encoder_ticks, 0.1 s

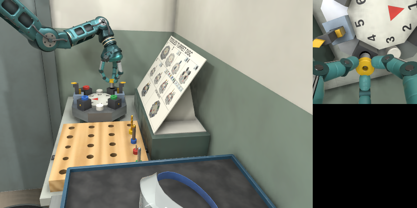R joints -49 36 69 -40 -98 -103, 458 329 999, 0 0 -100, -81 58 0, 23, tips 0 -19 152, 17 10 152, -17 10 152. Torso joints 822. Base. Camera 636 -767 1387, 3 91 -42, 100 0 6
1490,2454,2828,1591,938,874,23,0,-19,152,17,10,152,-17,10,152,822,0,0,2048

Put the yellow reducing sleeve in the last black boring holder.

1488,2448,2823,1589,949,885,8,0,-7,147,2,1,144,-2,1,144,823,0,0,2048
